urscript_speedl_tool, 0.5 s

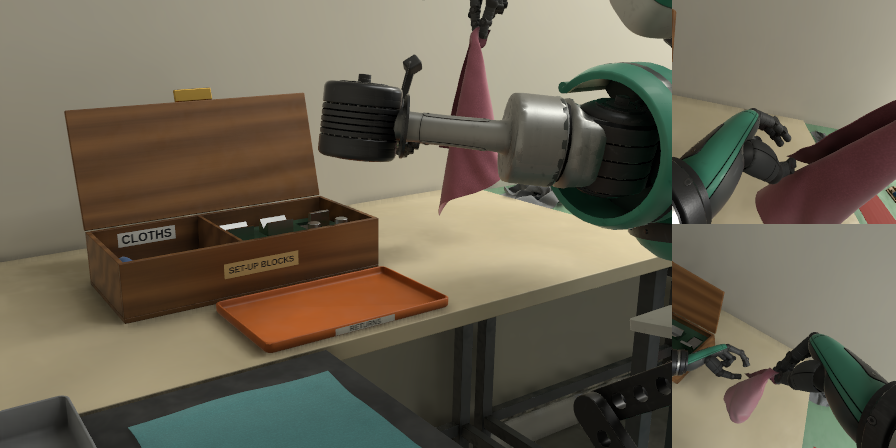R 264 36 1416, -15 98 -9, -52 -1 85, 0, tips 15 41 126, 24 49 125, 8 51 126, -10 43 56, -22 42 51. L 181 232 1416, 77 40 49, 54 1 -84, 26, tips 15 -27 124, 23 -68 125, 6 -68 125, -10 -40 66, -21 -39 59. Base. Camera 434, 0 27 96, 100 1 0

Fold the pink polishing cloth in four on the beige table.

speedl(in_tool([0.000, 0.000, 0.000, 0.00, 0.00, 0.00]), a=5) # right
rq_move(255) # right
set_thumb([0.000, 0.000, 0.000]) # right
set_index([0.000, 0.000, 0.000]) # right
set_middle([0.000, 0.000, 0.000]) # right
set_ring([0.000, 0.000, 0.000]) # right
set_little([0.000, 0.000, 0.000]) # right
speedl(in_tool([0.008, 0.000, 0.044, -0.01, 0.00, 0.00]), a=5) # left
rq_move(181) # left
set_thumb([0.000, 0.011, 0.001]) # left
set_index([0.000, 0.000, 0.000]) # left
set_middle([0.000, 0.000, 0.000]) # left
set_ring([0.000, 0.000, 0.000]) # left
set_little([0.000, 0.000, 0.003]) # left
set_base([0.000, 0.000, 0.000])
